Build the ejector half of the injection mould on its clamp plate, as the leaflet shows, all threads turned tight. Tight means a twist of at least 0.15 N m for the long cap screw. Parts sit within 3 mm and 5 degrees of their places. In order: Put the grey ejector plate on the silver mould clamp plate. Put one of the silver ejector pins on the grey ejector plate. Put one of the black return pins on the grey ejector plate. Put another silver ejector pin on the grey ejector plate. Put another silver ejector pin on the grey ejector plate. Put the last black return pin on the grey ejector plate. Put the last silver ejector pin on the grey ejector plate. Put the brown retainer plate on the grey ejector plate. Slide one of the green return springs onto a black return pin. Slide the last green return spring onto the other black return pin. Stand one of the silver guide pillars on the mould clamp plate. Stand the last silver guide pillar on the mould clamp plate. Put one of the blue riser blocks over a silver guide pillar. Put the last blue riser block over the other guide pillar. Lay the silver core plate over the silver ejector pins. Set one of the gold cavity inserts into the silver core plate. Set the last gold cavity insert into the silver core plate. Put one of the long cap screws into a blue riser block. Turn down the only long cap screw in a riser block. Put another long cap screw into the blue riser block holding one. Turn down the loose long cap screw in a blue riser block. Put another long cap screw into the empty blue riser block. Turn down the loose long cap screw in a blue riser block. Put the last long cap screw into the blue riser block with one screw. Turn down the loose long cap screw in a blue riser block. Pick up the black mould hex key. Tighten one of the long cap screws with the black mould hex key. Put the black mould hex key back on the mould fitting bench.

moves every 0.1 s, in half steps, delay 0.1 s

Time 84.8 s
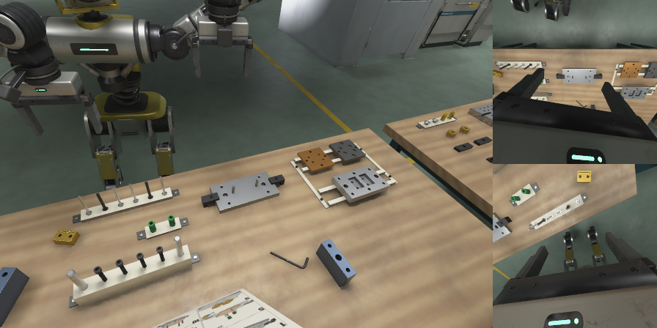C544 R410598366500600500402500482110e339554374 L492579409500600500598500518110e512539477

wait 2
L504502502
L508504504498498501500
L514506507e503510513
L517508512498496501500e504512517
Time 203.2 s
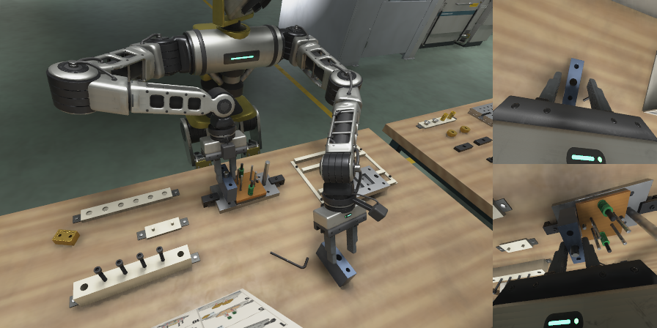C544 R498638371510596476592500540028e424571367 L569641320522587455411500455050e575584414

R498514501
R500508503
hold
hold
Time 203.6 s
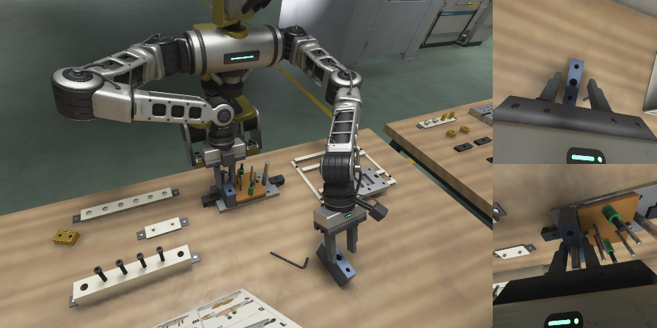C544 R498644371510596476592500540028e425573366 L569641320522587455411500455050e575584414

R500494500
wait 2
R500500500500500500510 L500508500
L500518503500502500500
L500526503
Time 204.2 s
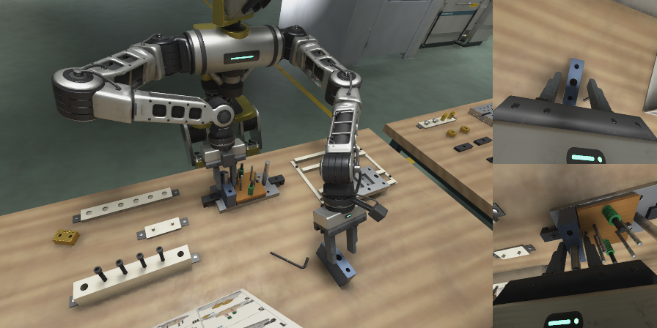C544 R498644371511596476592500540038e425573366 L568643320522587455410500456050e575585414

L501526502
L499522498
R498498501 L499516498
R500486500 L500508500
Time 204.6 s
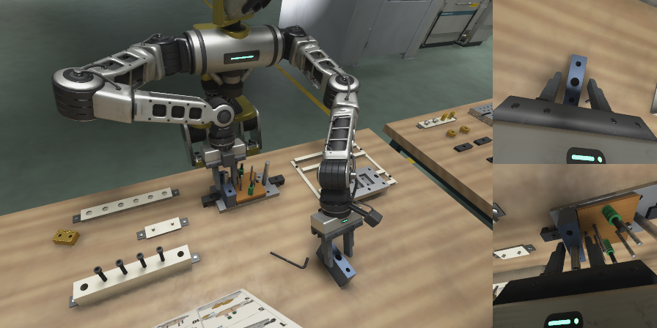C544 R498644371510596476592500540038e425573366 L568647320522587455410500456050e575587414

R500470500 L501502502500500500460
R500450500 L501500502500500500460
R499438498 L500500500500500500465
R493438488
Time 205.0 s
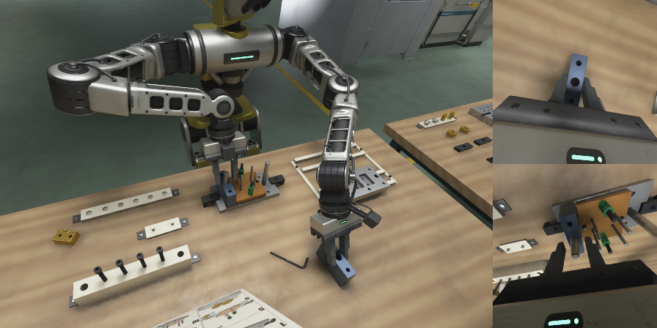C544 R498636371511596476592500540038e424571367 L569648320522587455410500456028e575588414

R484448474504500502500
R471462452508500504500
R460474429509500505500e458498519 L500498500
R449484412512500505500e461502519 L500486500
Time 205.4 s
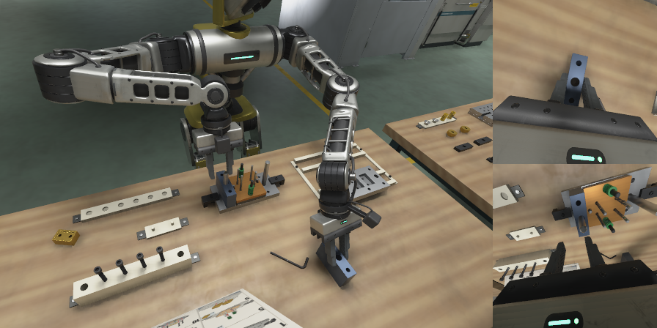C544 R492625361508598480592500540038e416567371 L569648320522587455410500456028e574588414

R444492406512500505500e464508516 L498472504
R442496403512500505500e478508511 L491452515
R441494406514500507500 L480436526e537452514
R444492409512500505500 L467430548
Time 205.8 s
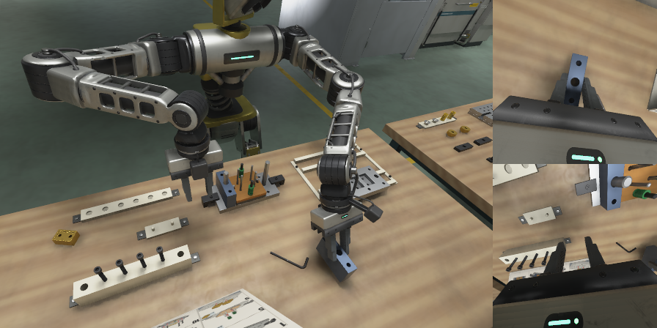C544 R482624343505599489592500540038e411568373 L567642322522587456410500456028e577585415

R449494415512500505500 L455434565499502498500
R456494427509500505500 L443438582
R466496443507500505500 L438444595498502501500
R477498459 L434444600498502501500e533454527
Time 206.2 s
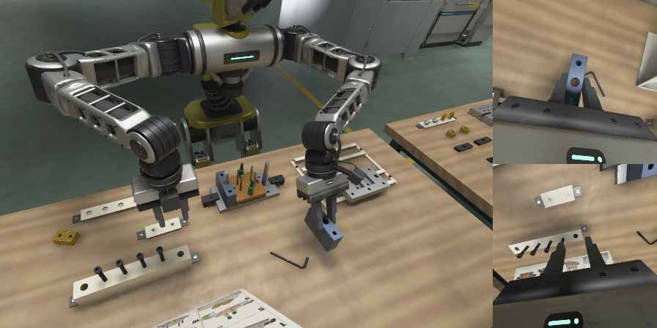C544 R471623325501600499592499539038e414569371 L556630340521587455410500457028e589573421

R485498476501500502500 L434444600e521454522
R491498489 L433444598500502500500e511458517
R497498497 L433446598e502460512
L433448596497502500500e496460508
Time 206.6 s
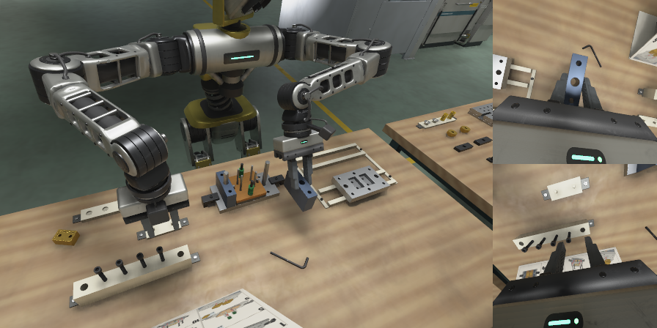C544 R468623322501600500592499540038e415569371 L544621358520587455409500459028e592567424

L440452591497502500500e491462505
L446460580e488468502
L455472568500502500500e482476497
L463492553e482486494
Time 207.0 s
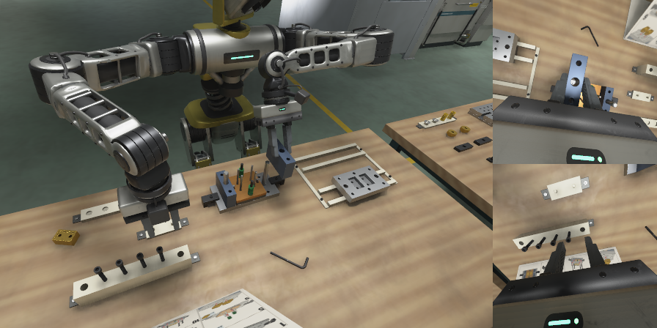C544 R469623322500600500592500540038e415569371 L533613376520587455408500460028e590559425

L474506537e485496491
R500500500 L485516523e491504492
L493514511e496506495
L497506505e497506497
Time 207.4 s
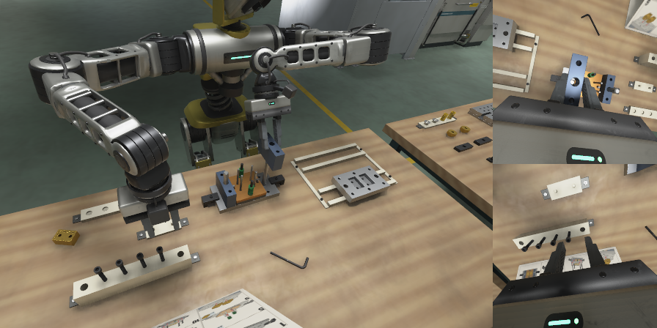C544 R469623322501600500592500540038e415569371 L528616383520587455408500460028e587559424

L497498503e499502498
Le497496500
hold
hold
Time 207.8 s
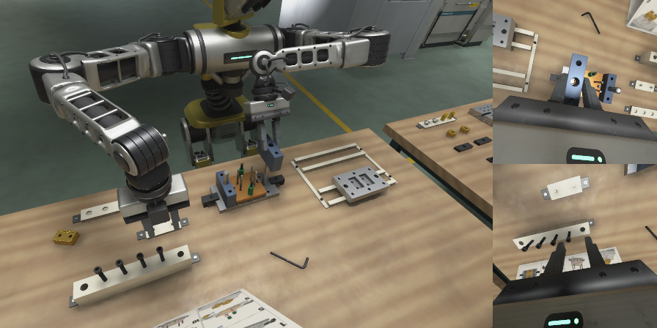C544 R469623322501600500592500539038e415569371 L528617384520587455408500460028e587560423

L498498501
L498502501
L500506503
L500506503499502498500
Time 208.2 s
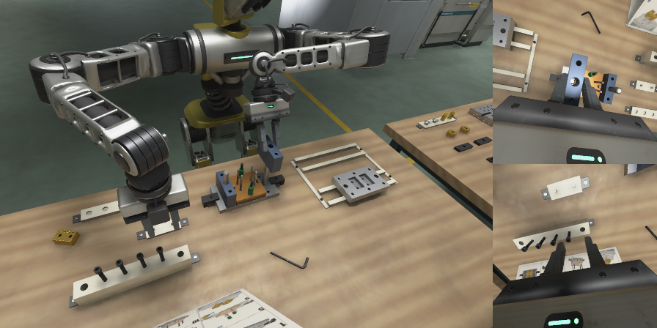C544 R469623322500600500592500540038e415569371 L528618384520587455408500460028e587560423

L498504501
L498502501
hold
hold
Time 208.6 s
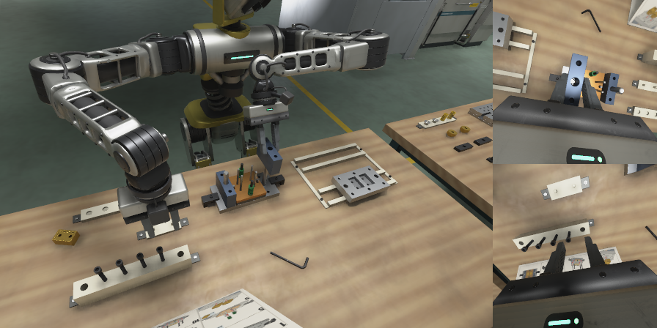C544 R469623322500600500592500540038e415569371 L528620384520587454408500461028e587561422

hold
hold
L498504501
L498516501
L500530503
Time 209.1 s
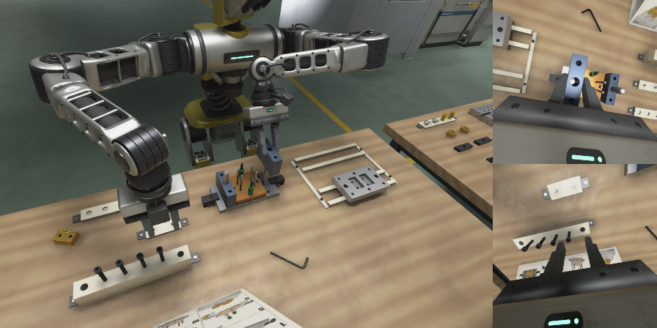C544 R469623322500600500592500540038e415569371 L528622384520587454408500461028e587562422

L500538503
L500546503
L498548501
L498546501
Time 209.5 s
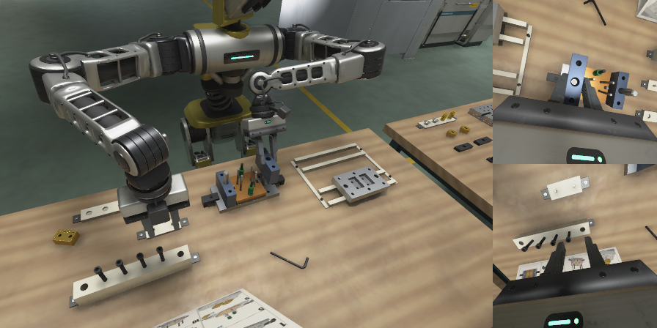C544 R469623322500600500592500540038e415569371 L528631384520587454408500461028e586567421

L500544503
L500536503
L498526501
L498516501
